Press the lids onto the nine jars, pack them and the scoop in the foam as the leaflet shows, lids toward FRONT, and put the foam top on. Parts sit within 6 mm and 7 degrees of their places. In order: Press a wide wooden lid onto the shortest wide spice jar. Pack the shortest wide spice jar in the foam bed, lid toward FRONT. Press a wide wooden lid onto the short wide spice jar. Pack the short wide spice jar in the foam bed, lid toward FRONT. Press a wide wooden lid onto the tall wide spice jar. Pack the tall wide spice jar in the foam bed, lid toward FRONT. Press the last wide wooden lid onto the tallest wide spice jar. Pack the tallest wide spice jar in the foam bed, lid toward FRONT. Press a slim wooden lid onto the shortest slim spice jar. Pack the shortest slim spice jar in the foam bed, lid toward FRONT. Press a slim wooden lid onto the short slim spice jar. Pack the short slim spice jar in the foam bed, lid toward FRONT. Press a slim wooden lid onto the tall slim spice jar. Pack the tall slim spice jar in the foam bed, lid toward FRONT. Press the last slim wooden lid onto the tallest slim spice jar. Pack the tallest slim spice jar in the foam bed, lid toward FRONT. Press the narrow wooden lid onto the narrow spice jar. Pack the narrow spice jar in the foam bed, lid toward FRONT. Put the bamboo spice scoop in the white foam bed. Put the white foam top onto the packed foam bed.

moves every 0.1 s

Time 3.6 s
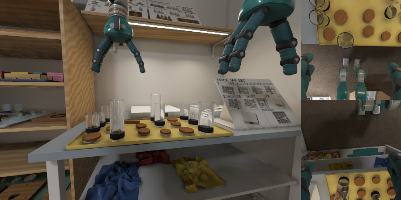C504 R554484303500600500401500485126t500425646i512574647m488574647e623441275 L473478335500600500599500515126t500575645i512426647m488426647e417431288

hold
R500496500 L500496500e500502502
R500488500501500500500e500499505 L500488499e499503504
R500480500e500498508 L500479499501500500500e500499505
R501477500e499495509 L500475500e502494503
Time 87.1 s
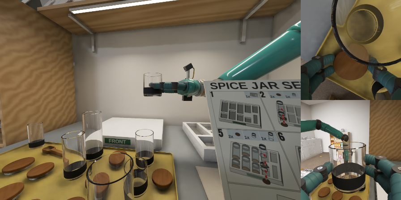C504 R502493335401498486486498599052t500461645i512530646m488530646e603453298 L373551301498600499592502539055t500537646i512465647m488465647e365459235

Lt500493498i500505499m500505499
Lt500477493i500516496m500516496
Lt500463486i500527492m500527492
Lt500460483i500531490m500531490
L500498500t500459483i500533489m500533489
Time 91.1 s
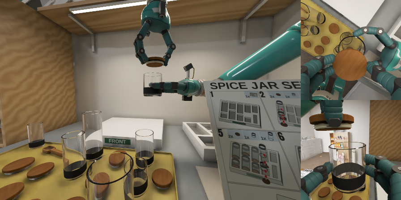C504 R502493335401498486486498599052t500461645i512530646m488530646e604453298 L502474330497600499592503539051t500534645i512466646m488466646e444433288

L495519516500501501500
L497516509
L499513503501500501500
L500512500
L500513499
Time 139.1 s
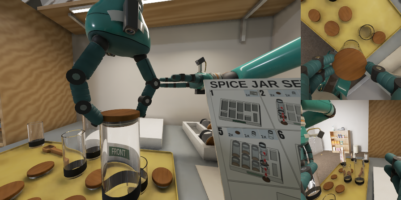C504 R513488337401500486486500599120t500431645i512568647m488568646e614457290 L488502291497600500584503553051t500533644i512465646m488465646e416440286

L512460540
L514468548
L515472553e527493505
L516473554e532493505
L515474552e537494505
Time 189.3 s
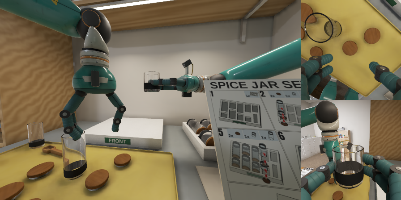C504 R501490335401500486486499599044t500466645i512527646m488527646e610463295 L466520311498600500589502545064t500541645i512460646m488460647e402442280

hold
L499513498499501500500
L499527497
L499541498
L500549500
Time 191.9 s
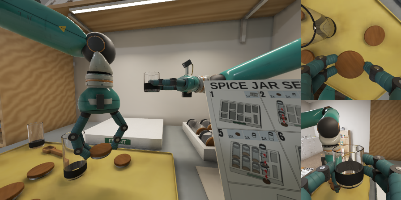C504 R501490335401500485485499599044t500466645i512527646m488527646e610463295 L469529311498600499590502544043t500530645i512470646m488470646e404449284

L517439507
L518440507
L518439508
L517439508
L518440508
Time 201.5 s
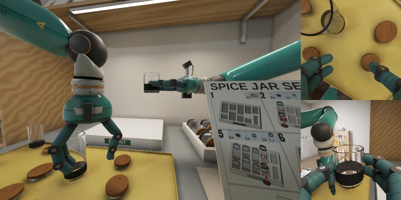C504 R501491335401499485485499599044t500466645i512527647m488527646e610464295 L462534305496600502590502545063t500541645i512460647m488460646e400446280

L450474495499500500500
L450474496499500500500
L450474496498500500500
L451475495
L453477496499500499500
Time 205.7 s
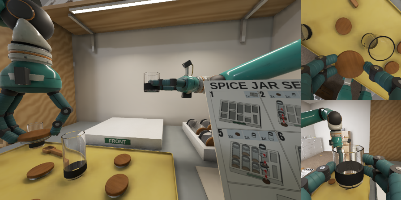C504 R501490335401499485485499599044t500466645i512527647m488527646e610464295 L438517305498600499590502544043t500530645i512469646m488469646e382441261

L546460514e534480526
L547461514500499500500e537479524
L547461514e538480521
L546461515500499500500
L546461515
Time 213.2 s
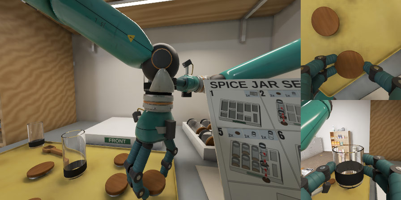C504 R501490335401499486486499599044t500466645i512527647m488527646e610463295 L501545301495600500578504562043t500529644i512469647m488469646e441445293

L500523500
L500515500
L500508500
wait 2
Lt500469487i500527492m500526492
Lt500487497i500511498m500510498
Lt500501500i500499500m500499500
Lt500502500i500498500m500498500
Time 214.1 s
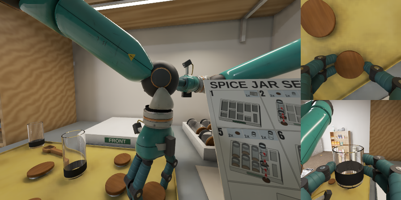C504 R501490335401499486486499599044t500466645i512527647m488527646e610463295 L501551301495600501578503562044t500530645i512468647m488468646e442450294

Lt500503500i500497500m500497500
Lt500503500i500497500m500497500
Lt500509500i500492500m500492500
Li500494500m500494500
Lt500506501i500496500m500496500
hold
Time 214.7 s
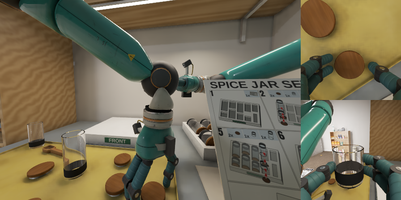C504 R501490335401499485485499599044t500466645i512527647m488527646e610463295 L501551301495600501578503562063t500540645i512460647m488460647e442450294

L500499500
L499488500
L497475499
L481469498
L461469498e460471487
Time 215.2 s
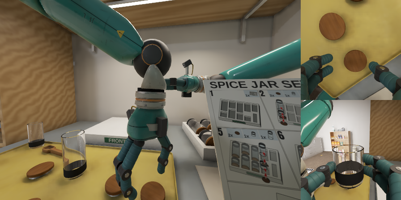C504 R501490335401499485486499599044t500466645i512527647m488527646e610463295 L495540300495600501578503562063t500541646i512460647m488460647e437444292

L449471499
L444474500499500499500
L443476503
L443476506
L444476509500500500500e450491467
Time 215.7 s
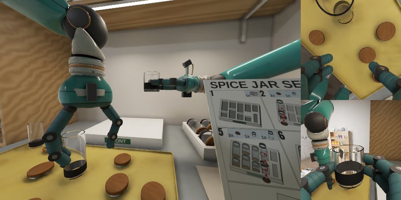C504 R501490335401499486486499599044t500466645i512527647m488527646e610463295 L464526302497600500578502562063t500541646i512460647m488460647e406434279

L444476513e456494466
L444479517499500500500e461500468
L444484520e467503471
L446494523499500500500e475507478
L449503525e482510486
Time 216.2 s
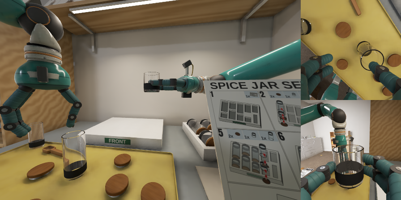C504 R501490335401499486486499599044t500466645i512527647m488527646e610464295 L436518310499600499578502562063t500541646i512460647m488460647e386435262

L460508523500500500500
L472507517
L485506509
hold
hold
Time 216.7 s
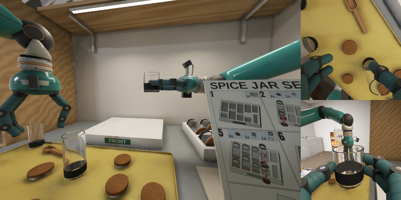C504 R501490335401499486486499599044t500466645i512527647m488527646e610464295 L423521318499600499578502562063t500541646i512460647m488460647e383439261

hold
hold
hold
L498511499
L496525498500501500500
L497541499
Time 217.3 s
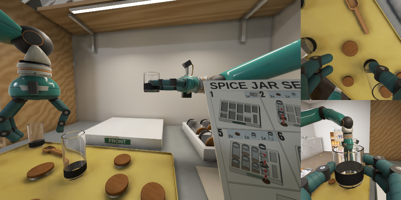C504 R501490335401499485486499599044t500466645i512527647m488527646e610464295 L422526317498600499579502562063t500541646i512460647m488460647e382441261

L499549500e504517514
L500545500
L500535500500500500500
L500526500
L500519500
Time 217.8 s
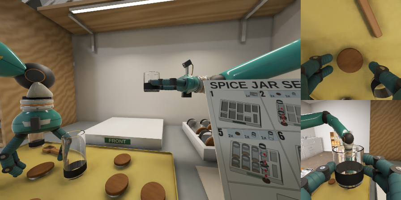C504 R501490335401499486486499599044t500466645i512527647m488527646e610463295 L422548317498600498579502562063t500541646i512460647m488460647e384449268

L500510500
hold
hold
Lt500496500i500504500m500504500
Lt500488500i500512500m500512500
Lt500488500i500512500m500512500
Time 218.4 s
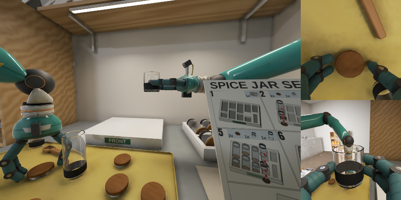C504 R501490335401499486486499599044t500466645i512527647m488527646e610463295 L422550317498600499579502562056t500537646i512464647m488464647e384451269

Lt500488500i500512500m500512500
Lt500493498i500505499m500505499
Lt500477492i500516495m500516495
Lt500464483i500527490m500527490
Lt500461481i500530489m500530489
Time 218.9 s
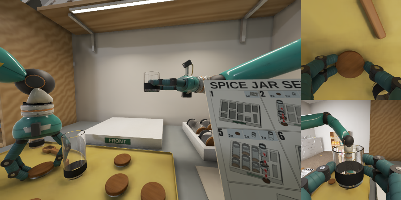C504 R501490335401499485486499599044t500466645i512527647m488527646e610463295 L422550317498600499579502562043t500530645i512470647m488469646e384450269

L500498500t500461481i500532488m500533488
L500487500t500462482
L502472500
L509457501e501479492
L516446502e505473493
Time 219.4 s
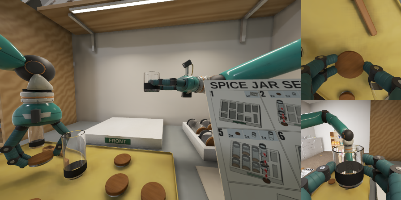C504 R501490335401499485485499599044t500466645i512527647m488527646e610463295 L424539317499600499579502562043t500529645i512470646m488469646e384445266

L522443502
L526445502
L535450504
L544456505
L548460505e531479515
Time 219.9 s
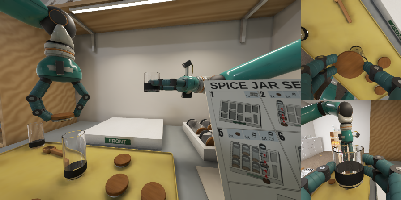C504 R501490335401499485485499599044t500466645i512527647m488527646e610464295 L441510319499600499579502562043t500529645i512470646m488469646e392433268

L548460506500499500500e534478514
L548460505e536481514
L549461505e537483513
L548462505e540484512
L548460506e542485510
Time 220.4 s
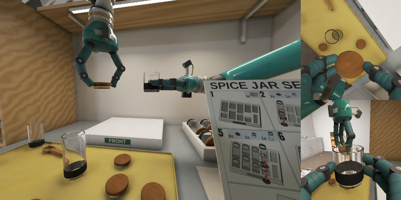C504 R501490335401499485485499599044t500466645i512527647m488527646e610464295 L468488322498600499578502562043t500529645i512470646m488469646e412422275

L548461506e544487508
L549463505500499500500
L553471506
L554481506
L545490505
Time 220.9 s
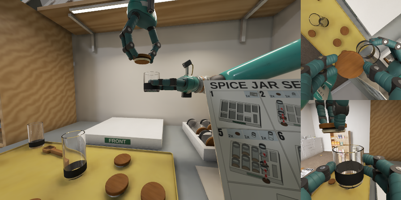C504 R501490335401499485485499599044t500466645i512527647m488527646e610464295 L496471326498600498578502563043t500529645i512470646m488469646e440418279

L531493504
L515496502
hold
L500500500
hold
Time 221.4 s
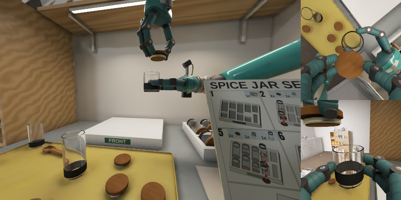C504 R501490335401499485485499599044t500466645i512527647m488527646e610464295 L504469327498600499578502563043t500529645i512470646m488469646e449420280

L500501501
L495506508
L491512515500500501500
L490518516500500502500
L492520513
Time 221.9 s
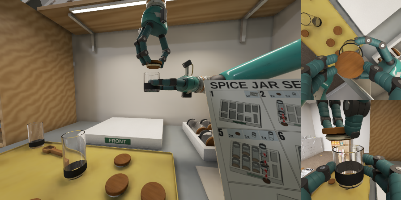C504 R501490335401499486486499599044t500466645i512527647m488527646e610463295 L501475332497600499578503563043t500529645i512470646m488469646e448423282

L496517507
L498513502e498501501
L500511500
L500512500
L500515500
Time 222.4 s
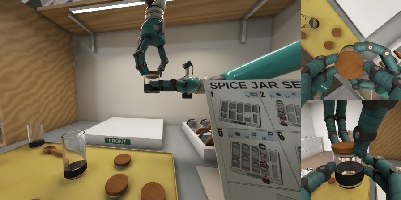C504 R501492335401500486486499599044t500466645i512527647m488527646e610464295 L500481334497600499578503563043t500529645i512470646m488469646e447425284

L499516500
L499514499
hold
hold
L500510500
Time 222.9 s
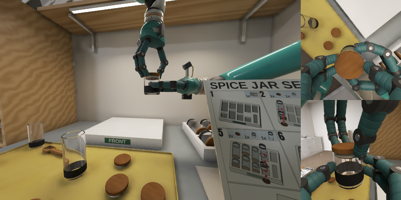C504 R501492335401500486486499599044t500466645i512527647m488527646e610464295 L500482334497600499578503563042t500529644i512469646m488469646e446425284

L500503500
L500495499
L501494499
L501496500
L501498500
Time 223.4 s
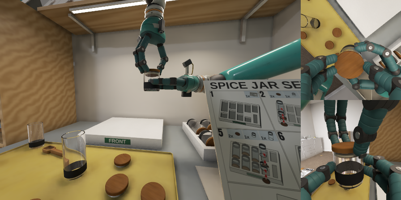C504 R501490335401498485485499599044t500466645i512527647m488527646e610463295 L500479334496600499578504563042t500529644i512469646m488469646e448425284

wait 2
Lt500479493i500517496m500517496
Lt500499500i500501500m500501500
L500498500t500501500i500499500m500499500
Lt500502500i500498500m500498500
Lt500503500i500497500m500497500
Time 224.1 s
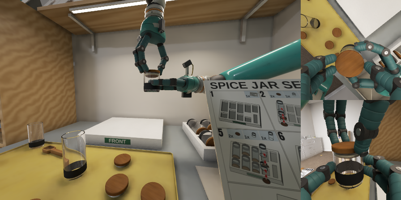C504 R501490335401499486486499599044t500466645i512527647m488527646e610464295 L500479334497600499578503563048t500532645i512467647m488466647e448425284

Lt500508500i500493500m500493500
Lt500509500i500493500m500493500
Li500495500m500495500
Lm500498500
hold
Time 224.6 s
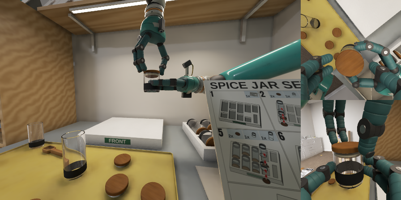C504 R501490335401499486486499599044t500466645i512527647m488527646e610464295 L500479334497600499578503563063t500541645i512460647m488460647e448425284

L500494500t500500501
L500482500
L495473493
L487471482500499500500
R505500500502499498500 L478478472
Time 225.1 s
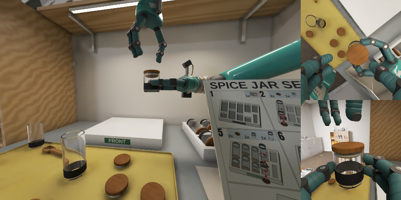C504 R501490335401499485485499599044t500466645i512527647m488527646e610464295 L496468328497600499577503564064t500541646i512460647m488460647e445420280

R516502501505496495500 L470492462500498499500
R529504503509493492500 L470512462e450487483
R543506505513489488500 L475534469499499499500e460497489
R554508506516486485500 L482549477
R559510506517485483500 L487555483499499500500
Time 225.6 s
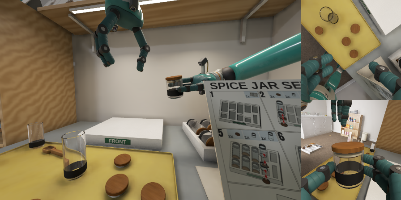C504 R523494337408524470465482592044t500466645i512527647m488527646e612458292 L483483312498600499576502565064t500541646i512460647m488460647e422416274

R560509505518484482500e500486497 L491556487
R561509505519483482500e498485498 L494558492
R561509505519483482500 L496558495
R560511504519483482500 L497558496
R559513504519483482500 L498558497e504521515
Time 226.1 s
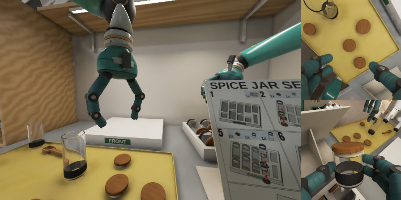C504 R557501339434565462432470567044t500466645i512527647m488527646e613451289 L481515308498600499575502566064t500541646i512460647m488460647e418426280

R557516504518484483500 L498556497500500499500e507522515
R556519503518484483500 L498549497e506521513
R556523503519483482500 L498538497
R554525503519483482500 L499523498
R553527502519484482500 L500510499
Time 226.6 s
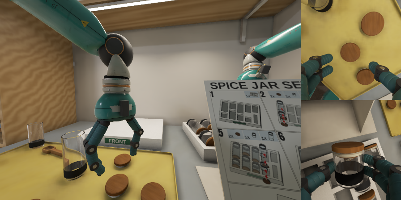C504 R589513342470592475408479533044t500466645i512527647m488527646e618449283 L480536306499600499575502566064t500541646i512460647m488460647e421436286

R551528502518484483500 L500502500
R550527502518485483500
R542524501515487486500
R531517501511490490500
R519510501507494493500
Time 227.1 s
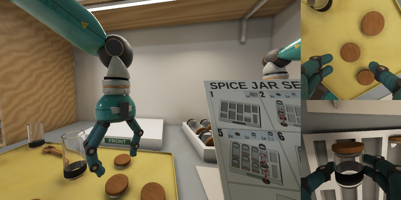C504 R612526343498600498400498507044t500466645i512527647m488527646e626450273 L480536306499600499575502566064t500541646i512460647m488460647e421437287

R508504500
hold
hold
R500511499508501499500 L499511501
R499521499514501499500 L498521501500499501500
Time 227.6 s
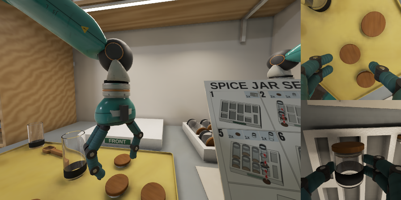C504 R613530343501600507400501506044t500466645i512527647m488527646e628450269 L479539307499600499575502566064t500541646i512460647m488460647e422438287

R499520497510501500500 L498526500
R499514498 L500525500500500500500
R500512497 L499522500
R499512495 L499517500
R500512497497500500500 L500509500
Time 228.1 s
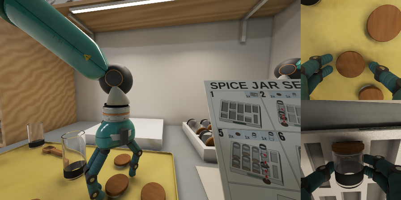C504 R613538342501599513400500507044t500466645i512527647m488527646e630452266 L479550307498600498575503566064t500541646i512460647m488460647e424445291

R501511501493500501500e492502517
R501509504491500501500e489501521
R500507504492500501500
R500503503495500500500
hold
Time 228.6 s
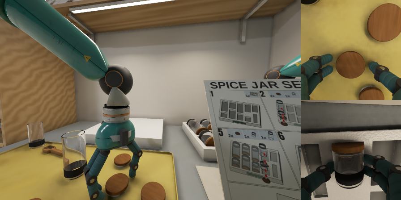C504 R613541343500600500400500507044t500466645i512527647m488527646e625453275 L479550307498600499575502566064t500541646i512460647m488460647e424446291

hold
hold
Rt500521494i500482495m500483495 Lt500492500i500508500m500508500
Rt500501500i500499500m500499500 Lt500488500i500512500m500512500
R500501500t500499500i500501500m500501500 Lt500488500i500512500m500512500
Rt500498500i500503500m500503500 Lt500496500i500503500m500503500
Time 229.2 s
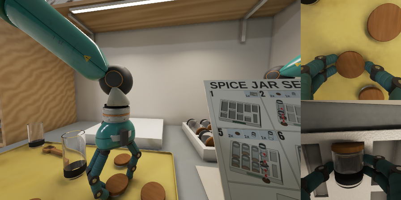C504 R613541343500600501400500507049t500463645i512528647m488528647e625453275 L479550307498600499575502566046t500532646i512469647m488468647e424445291

Rt500499500i500503500m500503500 Lt500488497i500508498m500508498
Rt500499500i500503500 Lt500473490i500519494m500520494
Rm500503500 Lt500461481i500530489m500531489
Rt500501500i500503500 Lt500461481i500530489m500531489
R500494500t500503500 L500494501t500461481i500532489m500533488
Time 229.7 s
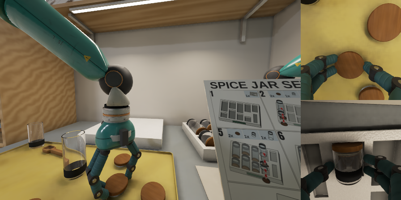C504 R613541343500600500400500507052t500462645i512530646m488530646e625453275 L479550307498600498575503566043t500529645i512470646m488469646e424445291

R500483500i500503501m500503501 L499482501t500462482e498487495
R498471500500501501500i500504500m500504500 L493468500e489477489
R494462500498502502500i500503500 L482457501e478474483
R483461500494504505500m500502500 L472453501e467474477
R468466500490509509500 L466453502e463477473
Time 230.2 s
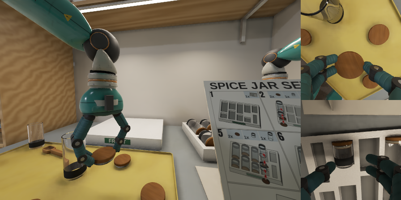C504 R608524343494600495401494512053t500464645i512534647m488534647e625449273 L470530307498600499575502566043t500529645i512470646m488469646e414434283

R457473500485513513500 L462455503e463480470
R451478499482515516500 L460458503
R448480499481516518500 L455467503
R448482498480517519500 L447481503
R448482498480517519500 L442490504
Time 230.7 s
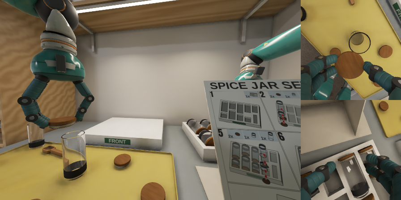C504 R579512341458585469415475546053t500464645i512535647m488535647e617450285 L444512309499600498575502566043t500529645i512470646m488469646e393429266

R447482498480517519500 L441493504e468506469
R448482498479518520500 L441493504e473505469
R448482498479518520500 L442492504
R448482497479518520500 L442492504
R447482496479518520500 L441492504
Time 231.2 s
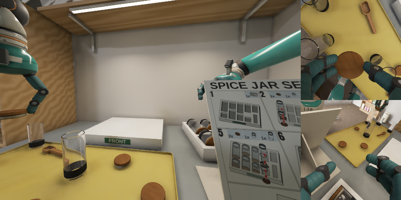C504 R549501339421548462447475581053t500464645i512535647m488535647e613454290 L411508310499600498575502566043t500529645i512470646m488469646e378434249

R447482496480518520500 L441496504
R447482496481518519500e504504497 L443502504e489508483
R448482496482517517500 L446513504
R451484496484515516500 L452525504
R460487497487512513500 L460529502
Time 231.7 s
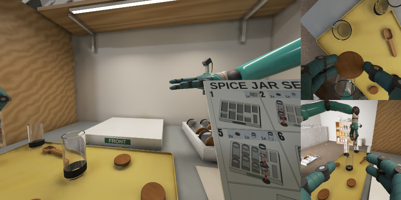C504 R520490338402508480479494598053t500464645i512535647m488535647e615458290 L382515312499600498575502566043t500529645i512470646m488469646e372440241

R471490498491508509500 L471523502501500501500
R482494498495505505500 L483514502
R492499498498503502500 L493505501
hold
R501500500
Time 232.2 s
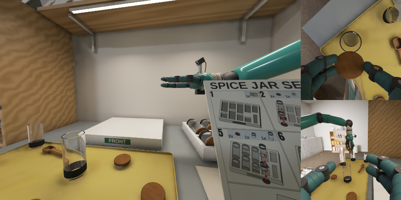C504 R514488337401500486486500599053t500464645i512535647m488535647e615460290 L375520312498600498575502566043t500529645i512470646m488469646e370443241

hold
hold
Rt500496500i500504500m500504500 L493508508
Rt500487500i500512500m500513500 L487515515
Rt500479500i500520500m500521500 L487521514499500501500
Rt500474500i500526500m500526500 L491522510e505506516
